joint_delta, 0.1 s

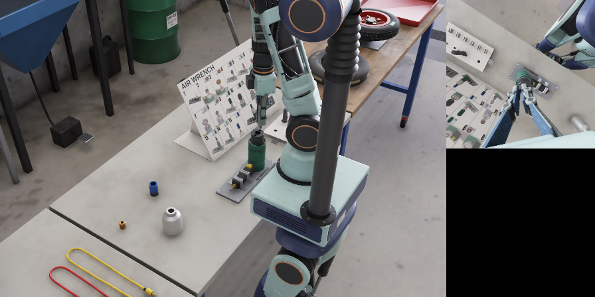R joints -21 18 -64 136 27 39 71, 281 -193 1024, 0 0 -100, -72 69 0, 6. Torso joints 446. Base. Camera -408 1020 2029, 44 -64 -63, -83 -56 -1

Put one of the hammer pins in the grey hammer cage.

R508505508501508496493494
